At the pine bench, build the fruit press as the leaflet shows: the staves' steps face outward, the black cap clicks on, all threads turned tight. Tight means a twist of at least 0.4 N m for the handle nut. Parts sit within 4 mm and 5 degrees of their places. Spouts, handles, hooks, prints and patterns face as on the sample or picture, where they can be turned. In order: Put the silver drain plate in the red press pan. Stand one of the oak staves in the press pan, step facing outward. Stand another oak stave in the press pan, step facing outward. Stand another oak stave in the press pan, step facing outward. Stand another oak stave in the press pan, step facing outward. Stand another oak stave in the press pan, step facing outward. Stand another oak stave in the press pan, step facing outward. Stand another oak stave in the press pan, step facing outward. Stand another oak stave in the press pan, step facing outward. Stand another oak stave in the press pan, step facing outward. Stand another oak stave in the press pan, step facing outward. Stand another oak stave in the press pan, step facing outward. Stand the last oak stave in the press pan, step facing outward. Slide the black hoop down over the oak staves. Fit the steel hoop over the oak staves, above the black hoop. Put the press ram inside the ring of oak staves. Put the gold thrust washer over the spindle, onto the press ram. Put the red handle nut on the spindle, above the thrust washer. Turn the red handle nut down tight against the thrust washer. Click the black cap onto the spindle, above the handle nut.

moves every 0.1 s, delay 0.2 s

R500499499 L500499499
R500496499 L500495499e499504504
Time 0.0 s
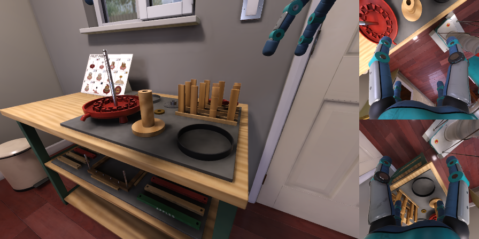C526 R549501297500600500402500521126t500427623i572500623m500572623r428500623e613458265 L448476323500600499598500478126t500573623i573500623m500427623r427500623e387435287 E513525

R500488499e499502502 L500488499e499508509
R500480499e497502504 L499480499e500507512
R500476499e497497503 L499476499e502504513
R500475499e497491502 L500476499e503501512
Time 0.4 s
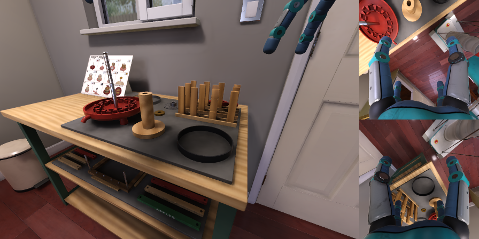C526 R549500297500600500402500521126t500427623i572500623m500572623r428500623e613461265 L448475323500600499597500478126t500573623i573500623m500427623r427500623e387439289 E513525

R500479499e497492502 L500480499e503500510
R499487499e498495502 L500487499e502501508
R500496499e499501501 Le501507507
hold
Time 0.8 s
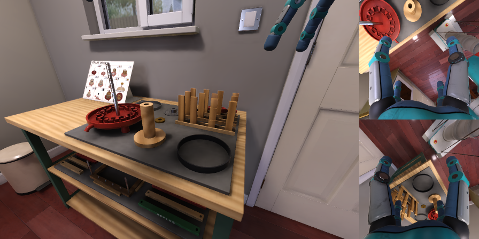C526 R549499297500600500402500522126t500427623i572500623m500572623r428500623e611467267 L448475323500600499597500478126t500573623i573500623m500427623r427500623e388449294 E513525

R500499499
hold
hold
E505500
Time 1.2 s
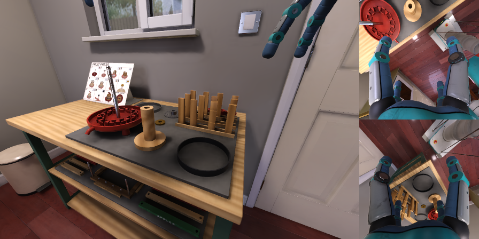C526 R549501297500600500402500522126t500427623i572500623m500572623r428500623e611469267 L448476323500600499597500478126t500573623i573500623m500427623r427500623e389453296 E513525

E526499
E557498
E587497
E602496
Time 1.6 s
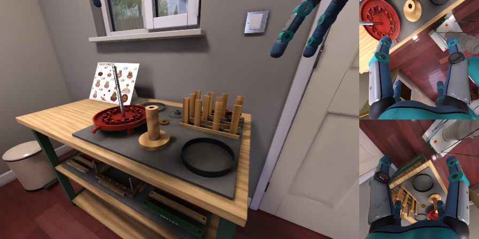C526 R553501294500600500404500527126t500427623i572500623m500572623r428500623e613469260 L454476326500600499596500472126t500573623i573500623m500427623r427500623e393452302 E516525

E597496
E572497
hold
hold
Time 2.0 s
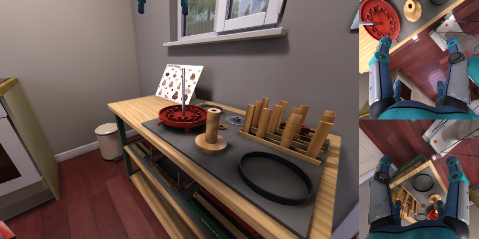C525 R576502267500600500423500563126t500427623i572500623m500572623r428500623e618469212 L498477336499600499577500436126t500573623i573500623m500427623r427500623e432453339 E540524

hold
hold
hold
hold
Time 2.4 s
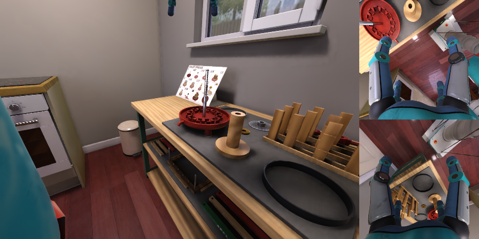C525 R580502260500600500429500571126t500427623i572500623m500572623r428500623e616469201 L509477336499600499570500429126t500573623i573500623m500427623r427500623e444453345 E545524

hold
Rt500503499i513500493m500496500r504500500
Rt500504500i518500490m500480505r520500505
Rt500505501i517500490m500480505r520500505
Rt500508502i515500490m500480504r520500504
Rt500507501i510500492m500480502r520500502
Rt500506500m500480500r520500500
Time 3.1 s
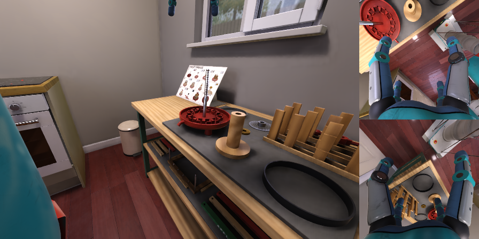C525 R580502260500600500429500571115t500431623i587500616m500559627r441500627e616469201 L509477336499600499570500429126t500573623i573500623m500427623r427500623e444453345 E545524

Rt500505500i503500497m500480499r520500499
Rt500506499i505500495m500480497r520500497
Rt500507500m500481496r519500496
Rt500507499m500481495r519500495
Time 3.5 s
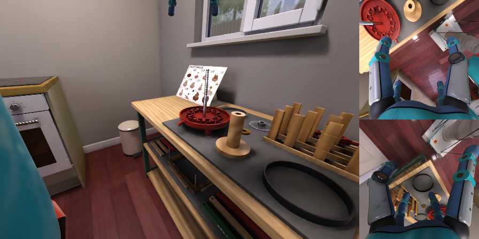C525 R580502260500600500429500571085t500439624i594500610m500537628r463500628e616469201 L509477336499600499570500429126t500573623i573500623m500427623r427500623e444453345 E545524

Rt500505499m500482493r518500493
Rm500484494r517500492
Ri502500498m500486494r517500491
Rm500487495r516500490
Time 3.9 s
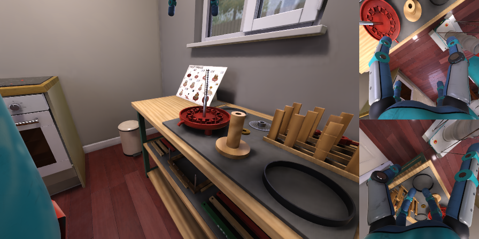C525 R580502260500600500429500571055t500447624i598500607m500516623r484500623e616469201 L509477336499600499570500429126t500573623i573500623m500427623r427500623e444453345 E545524

R499498499m500489495r515500489
Ri501500499r515500489
R499497499
R499498499
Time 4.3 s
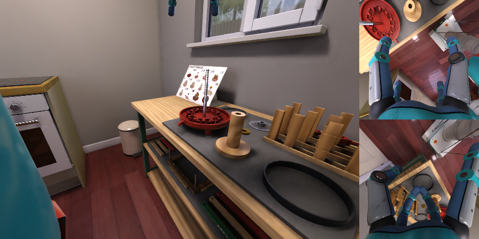C525 R580502260500600500429500571044t500449623i599500606m500507620r495500618e616469201 L509477336499600499570500429126t500573623i573500623m500427623r427500623e444453345 E545524

hold
hold
B496500500
B485500500
B470500500
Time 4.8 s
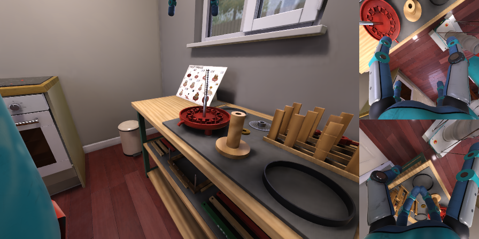C525 R579501260500600500429500571044t500449623i599500606m500507620r495500618e616469201 L509477336499600499570500429126t500573623i573500623m500427623r427500623e444453345 E545524

B457500501
B449500501
B447500501
B450500502
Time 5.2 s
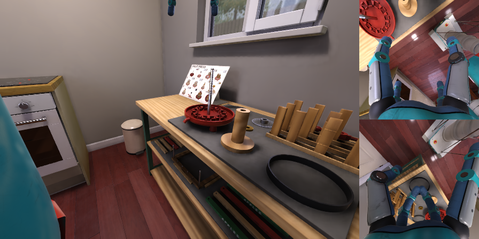C525 R579501260500600500429500571044t500449623i599500606m500507620r495500618e616469201 L508477336499600499570500429126t500573623i573500623m500427623r427500623e443453344 E545524

B457500502
L500499500 B470500502
B486500502
B496500506
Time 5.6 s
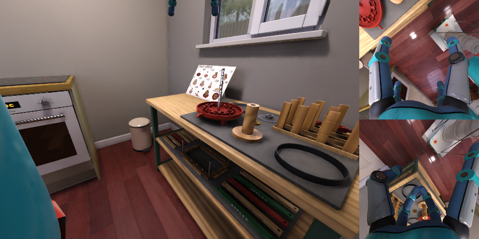C525 R580501260500600501429500571044t500449623i599500606m500507620r495500618e616469201 L509477336500600499570500429126t500573623i573500623m500427623r427500623e444453345 E545524

B499500513
B500500522
L495497497 B500501529
R498498500 B500502537
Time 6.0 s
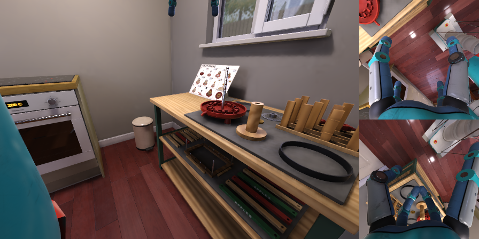C525 R579502260500600500429500571044t500449623i599500606m500507620r495500618e615469200 L509477336499600499570500429126t500573623i573500623m500427623r427500623e443453344 E545524

B501503546
L500499501 B501504555
B500506560
B500508564
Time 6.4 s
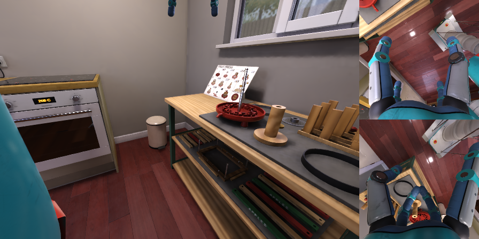C525 R579501260500600500429500571044t500449623i599500606m500507620r495500618e616469201 L509477336499600499570500429126t500573623i573500623m500427623r427500623e444453345 E545524

R500499500 L499499500 B500510570
B500512574
B501515578
R500499500 L499498500500499500500 B502517579
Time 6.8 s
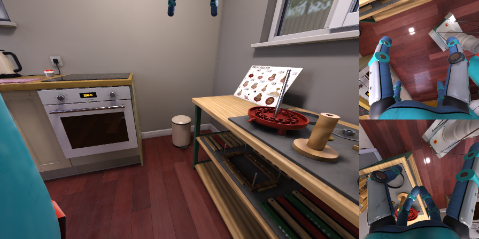C525 R579501260500600500429500571044t500449623i599500606m500507620r495500618e616469201 L508477336499600499570500429126t500573623i573500623m500427623r427500623e443453345 E545524

R500499501500499500500 B502520576
L500500500500500500500 B502523572
B502525570
B502528565
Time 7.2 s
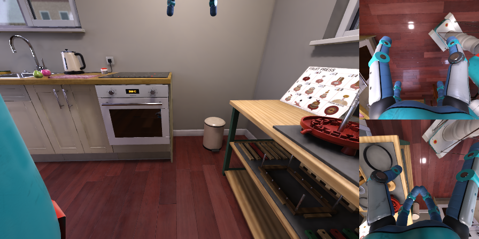C525 R579501260500600500429500570044t500449623i599500606m500507620r495500618e616469201 L508477336499600499571500430126t500573623i573500623m500427623r427500623e443453345 E545524

B502531561
B501533556
B501536546
R500499499 L501498499 B500538542
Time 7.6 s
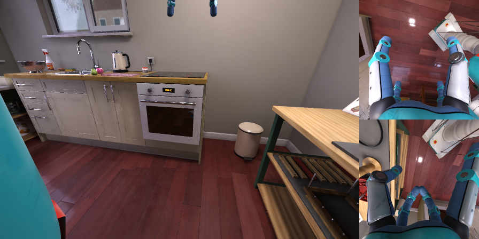C525 R579501260500600500429500570044t500449623i599500606m500507620r495500618e616469202 L508477336500600499571500429126t500573623i573500623m500427623r427500623e443453345 E545524

B500540534
R500499500500501500500 B499542526
R500499499 B499543519
L501499499 B498544512
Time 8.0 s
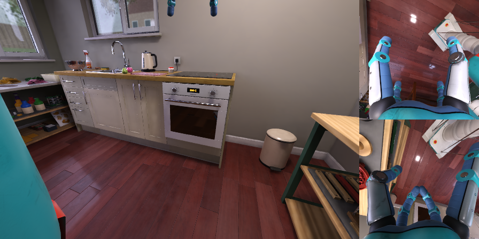C525 R579501260500600500429500570044t500449623i599500606m500507620r495500618e616469201 L508477336499600499571500429126t500573623i573500623m500427623r427500623e443453345 E545524

B497545506
R499498498 B499546501
B505546499
B515546483
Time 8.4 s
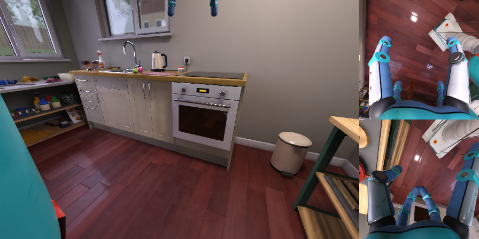C525 R579501260500600500429500571044t500449623i599500606m500507620r495500618e616469201 L508477336499600499571500429126t500573623i573500623m500427623r427500623e443453345 E545524

L503501502 B524546472
B532545466
R500499499 L500499499500501500500 B540543459
B547541455
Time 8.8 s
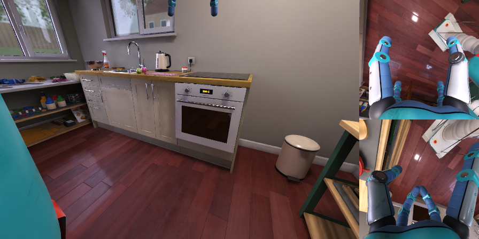C525 R579501260500600500429500571044t500449623i599500606m500507620r495500618e616469201 L508477336500600499571500429126t500573623i573500623m500427623r427500623e443453345 E545524

B553539452
L501499500 B559537449
B562534448
B563532448
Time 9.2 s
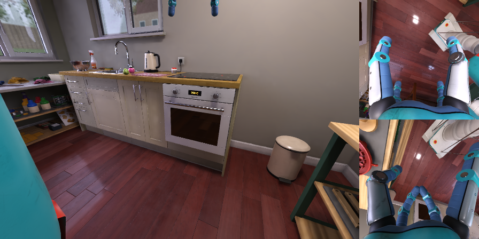C525 R579501260500600500429500571044t500449623i599500606m500507620r495500618e616469201 L509477336500600500570500429126t500573623i573500623m500427623r427500623e444453345 E545524

B564529448
R499498498 L499498498 B565527449
B562525450
B558522451
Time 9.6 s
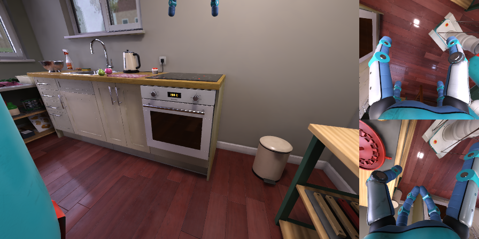C525 R579501260500600500429500571044t500449623i599500606m500507620r495500618e616469201 L509477336499600499570500429126t500573623i573500623m500427623r427500623e444453345 E545524

B553521454
B547519456
B540517458
B532516461
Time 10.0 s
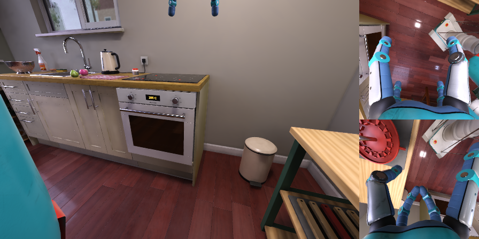C525 R579501260500600500429500571044t500449623i599500606m500507620r495500618e616469201 L509477336499600499570500429126t500573623i573500623m500427623r427500623e443453344 E545524

B522515465
B512515468
B504515468
B500513468
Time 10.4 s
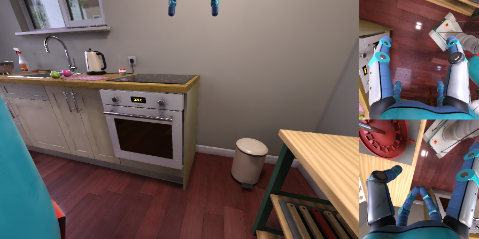C525 R579501260500600500429500571044t500449623i599500606m500507620r495500618e615469200 L509477336499600499570500429126t500573623i573500623m500427623r427500623e443453344 E545524

B498512465
B498511453
R501499499 B498509447
L501499499 B498507444
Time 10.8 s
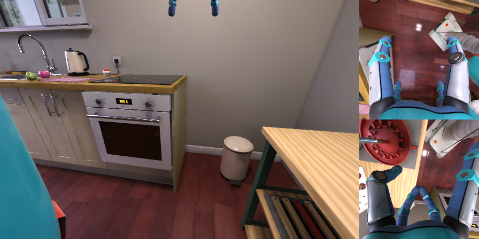C525 R579501260500600500429500571044t500449623i599500606m500507620r495500618e616469201 L509477336500600499570500429126t500573623i573500623m500427623r427500623e444453345 E545524

B499505448
B499503460
B499501473
hold
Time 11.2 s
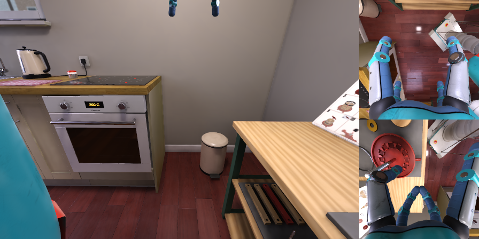C525 R580501260500600500429500571044t500449623i599500606m500507620r495500618e616469201 L509477336499600499570500429126t500573623i573500623m500427623r427500623e444453345 E545524

R498498500 L497498499
L497498499
hold
hold
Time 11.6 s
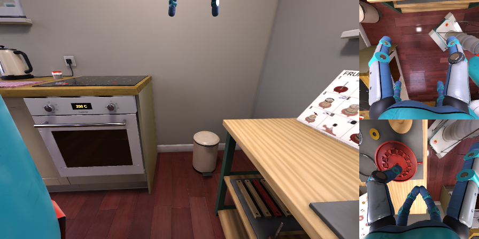C525 R579501260500600500429500571044t500449623i599500606m500507620r495500618e616469201 L509477336499600499570500429126t500573623i573500623m500427623r427500623e444453345 E545524

hold
hold
B500500500 E496500
E480500
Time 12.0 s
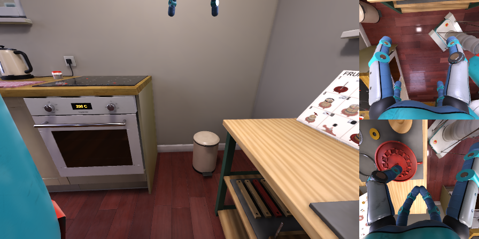C525 R579501260500600500429500571044t500449623i599500606m500507620r495500618e616469201 L509477336499600499570500429126t500573623i573500623m500427623r427500623e444453345 E545524

E455500
E424500
E395500
E370500
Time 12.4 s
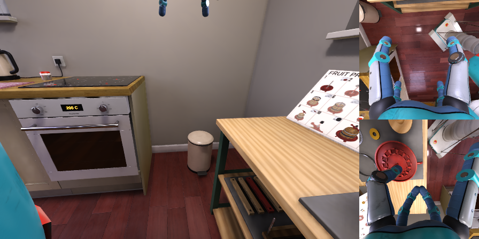C525 R577501266500600500424500565044t500449623i599500606m500507620r495500618e617469210 L500477336500600499575500434126t500573623i573500623m500427623r427500623e435453340 E541524

E352500
E342500
E339500
E346500
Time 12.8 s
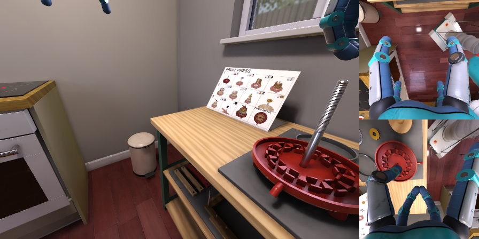C525 R547501298500600500402500519044t500449623i599500606m500507620r495500618e610469269 L446477322500600499598500480126t500573623i573500623m500427623r427500623e387453293 E511524

E361500
E383500
E412500
E445500
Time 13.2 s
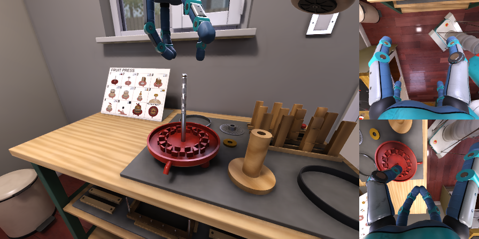C525 R491501311500600500412500453044t500449623i599500606m500507620r495500618e558469329 L398477266500600499589500546126t500573623i573500623m500427623r427500623e370453207 E472524

hold
hold
hold
hold
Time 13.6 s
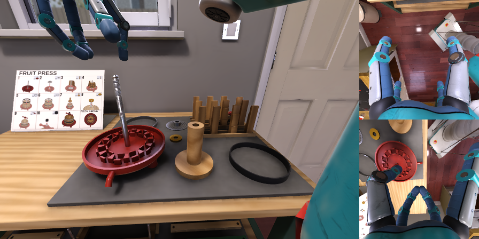C525 R466501305500600500430500429044t500449623i599500606m500507620r495500618e524469341 L390477233501600499571500571126t500573623i573500623m500427623r427500623e382453168 E455524

hold
hold
Rm500496499r510500494
Rm500490495r515500489
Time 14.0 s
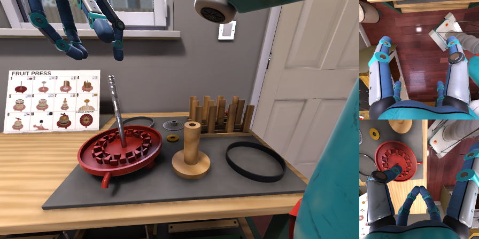C525 R465501304500600500431500428044t500449623i599500606m500507620r495500618e523469342 L390477232501600499570500571126t500573623i573500623m500427623r427500623e382453167 E454524

hold
Rr515500488
Rm500489493r513500487
Rr509500488
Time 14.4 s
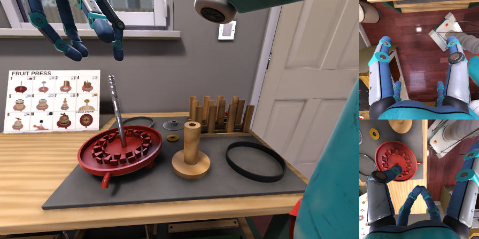C525 R465501304500600500431500428046t500449623i599500606m500508622r503500613e523469342 L390477232501600499570500571126t500573623i573500623m500427623r427500623e382453167 E454524

Rr507500490
Rr504500492
Rr502500493
Rr501500494
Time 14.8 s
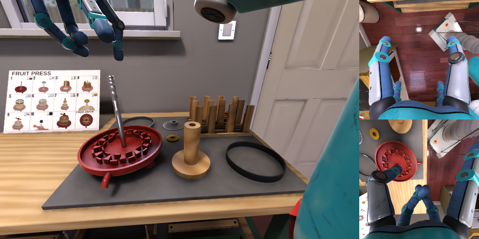C525 R465501304500600500431500428036t500449623i599500606m500498615r516500598e523469342 L390477232501600499570500571126t500573623i573500623m500427623r427500623e382453167 E454524

Rr500500494
Rr500500494
R502500501501499500500r500500494
R506506512503491499500r500500494e511494504
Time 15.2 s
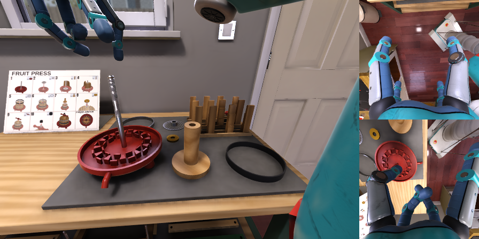C525 R465501304500600500431500428035t500449623i599500606m500497615r518500591e523469342 L390477232501600499570500571126t500573623i573500623m500427623r427500623e382453167 E454524

R511514526506482499500r499500494e524486508
R516522537508474498500r499500494e532482509
R520530544509469496500e533494509
R520533547510468495500e530506508
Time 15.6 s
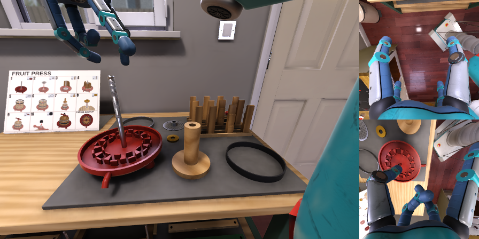C525 R467505310500600505441504419035t500449623i599500606m500497615r518500583e528466343 L390477232501600500570500571126t500573623i573500623m500427623r427500623e382453167 E454524

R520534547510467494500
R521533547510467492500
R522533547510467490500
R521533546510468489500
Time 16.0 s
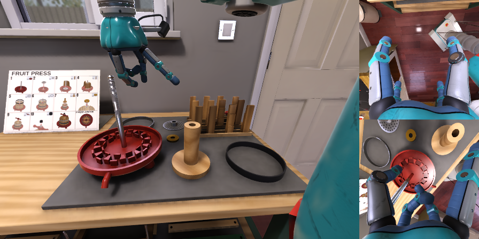C525 R476519330502598520486520403035t500449623i599500606m500497615r517500579e542467347 L390477232501600499570500571126t500573623i573500623m500427623r427500623e382453167 E454524

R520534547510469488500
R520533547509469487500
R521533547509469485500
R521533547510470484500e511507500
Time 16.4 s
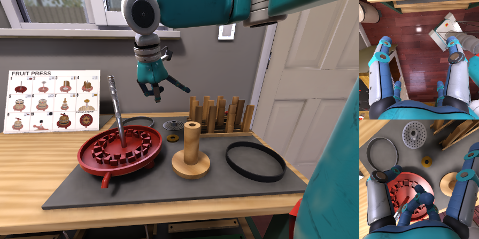C525 R485534352504593536536532412035t500449623i599500606m500497615r517500579e552472348 L390477232501600500570500571126t500573623i573500623m500427623r427500623e382453167 E454524

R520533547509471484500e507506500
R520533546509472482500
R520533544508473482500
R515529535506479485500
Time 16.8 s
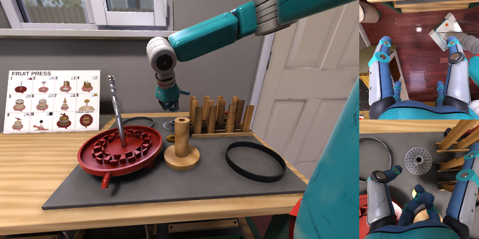C525 R493549373506586550578528443035t500449623i599500606m500497615r517500579e557475348 L390477232501600500570500571126t500573623i573500623m500427623r427500623e382453167 E454524

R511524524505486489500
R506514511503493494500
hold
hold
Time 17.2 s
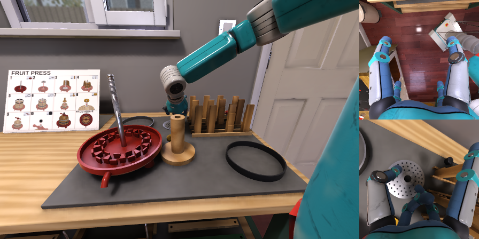C525 R500563389508579561596511473035t500449623i599500606m500497615r517500579e557480348 L390476232501600500570500571126t500573623i573500623m500427623r427500623e382453167 E454524

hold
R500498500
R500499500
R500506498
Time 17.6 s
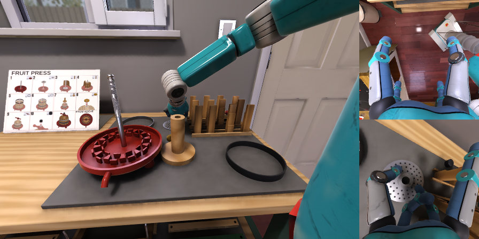C525 R501564390508578561596510475035t500449623i599500606m500497615r517500579e556481348 L390476232501600500570500571126t500573623i573500623m500427623r427500623e382453167 E454524

R500513497
R500514497
R500512498
R500507499
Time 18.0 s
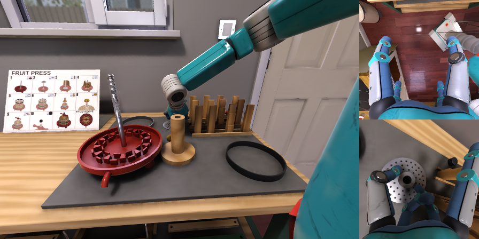C525 R500568389508579561596510475035t500449623i599500606m500497615r517500579e555483348 L390476232501600499570500571126t500573623i573500623m500427623r427500623e382453167 E454524

hold
hold
hold
hold
Rt500512500
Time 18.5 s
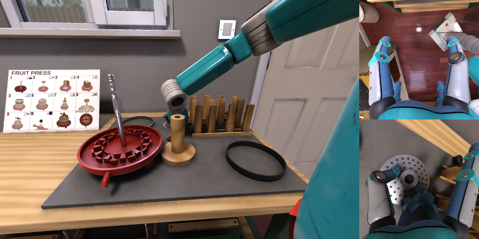C525 R500571389508579561596510475035t500449623i599500606m500497615r517500579e554485348 L390476232501600499570500571126t500573623i573500623m500427623r427500623e382453167 E454524

Rt500513500
hold
Rt500515499
Rt500519498m500497499
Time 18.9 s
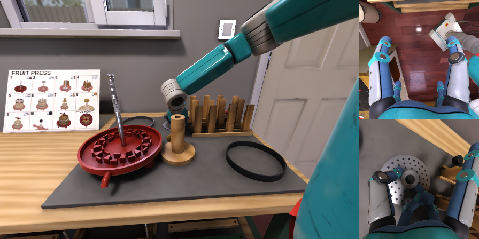C525 R500571389508579561596510475029t500455623i599500606m500497615r517500579e554485348 L390476232501600499570500571126t500573623i573500623m500427623r427500623e382453167 E454524

Rt500522496m500495497
Rt500523495m500491495
Rt500521494m500489493
Rt500519493m500488491
